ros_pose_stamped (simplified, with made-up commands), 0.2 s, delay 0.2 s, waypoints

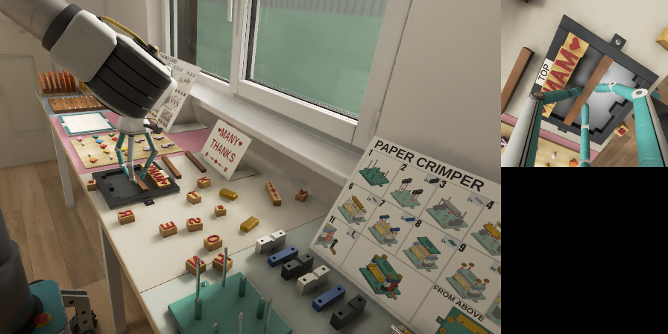R 393 -25 26, -1 1 -100, -100 0 1, 27, tips 0 -10 200, 21 14 198, -21 14 199. Base. Camera 140 -860 495, 56 70 -44, 80 -59 9
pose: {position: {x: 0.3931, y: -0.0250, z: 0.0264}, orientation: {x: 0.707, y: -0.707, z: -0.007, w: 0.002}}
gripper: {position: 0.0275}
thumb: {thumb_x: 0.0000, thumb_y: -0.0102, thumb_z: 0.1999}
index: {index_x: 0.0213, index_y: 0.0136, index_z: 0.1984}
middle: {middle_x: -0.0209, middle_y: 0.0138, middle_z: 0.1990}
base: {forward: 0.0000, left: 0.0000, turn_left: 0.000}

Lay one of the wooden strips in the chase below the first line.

pose: {position: {x: 0.3929, y: -0.0244, z: 0.0203}, orientation: {x: 0.707, y: -0.707, z: -0.003, w: 0.006}}
gripper: {position: 0.0123}
thumb: {thumb_x: 0.0000, thumb_y: 0.0020, thumb_z: 0.1955}
index: {index_x: 0.0192, index_y: 0.0058, index_z: 0.1971}
middle: {middle_x: -0.0178, middle_y: 0.0058, middle_z: 0.1972}
base: {forward: 0.0000, left: 0.0006, turn_left: 0.000}
